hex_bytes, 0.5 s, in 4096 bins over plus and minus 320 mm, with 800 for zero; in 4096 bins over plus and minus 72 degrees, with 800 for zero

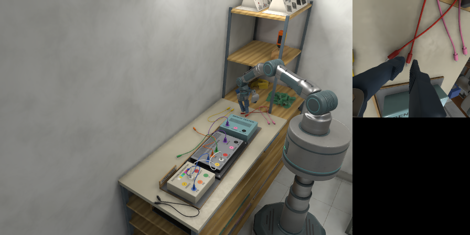R 541 1277 2014, 18 95 -24, 64 -30 -70, 16. Base. Camera 1325, -1 55 83, 100 2 0

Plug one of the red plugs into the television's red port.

83D7FE8CC800800800D13800800800
